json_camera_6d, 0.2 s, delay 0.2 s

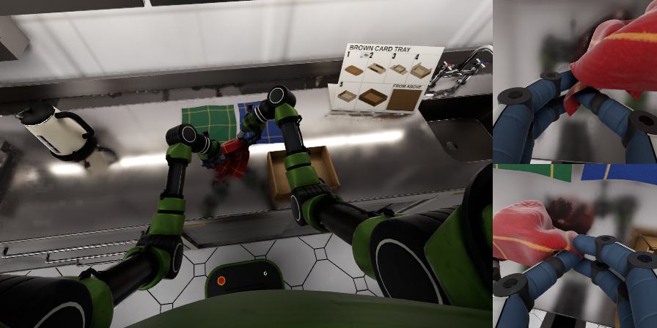R 4 -92 889, -19 46 87, 93 -18 31, 0, tips 0 -3 144, 12 7 145, -12 4 147. L -133 0 901, -1 42 91, 99 -13 7, 0, tips 0 8 144, 12 -3 147, -12 -3 146. Base. Camera 873, 0 -48 -88
{"right": {"position": [0.004, -0.092, 0.889], "rotation": [-0.299, -0.869, 0.394, 0.934, -0.183, 0.306], "gripper": 0.000, "thumb": [0.000, -0.003, 0.144], "index": [0.012, 0.007, 0.145], "middle": [-0.012, 0.004, 0.147]}, "left": {"position": [-0.133, 0.000, 0.901], "rotation": [-0.145, -0.899, 0.412, 0.989, -0.128, 0.070], "gripper": 0.000, "thumb": [0.000, 0.008, 0.144], "index": [0.012, -0.003, 0.147], "middle": [-0.012, -0.003, 0.146]}, "base": [0.000, 0.000, 0.000]}

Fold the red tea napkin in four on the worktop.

{"right": {"position": [-0.016, -0.125, 0.863], "rotation": [-0.288, -0.906, 0.310, 0.942, -0.209, 0.264], "gripper": 0.000, "thumb": [0.000, 0.024, 0.127], "index": [0.012, -0.013, 0.135], "middle": [-0.012, -0.020, 0.133]}, "left": {"position": [-0.177, -0.042, 0.861], "rotation": [-0.135, -0.934, 0.330, 0.991, -0.120, 0.065], "gripper": 0.000, "thumb": [0.000, -0.018, 0.127], "index": [0.012, 0.021, 0.133], "middle": [-0.012, 0.020, 0.133]}, "base": [0.000, 0.000, 0.000]}
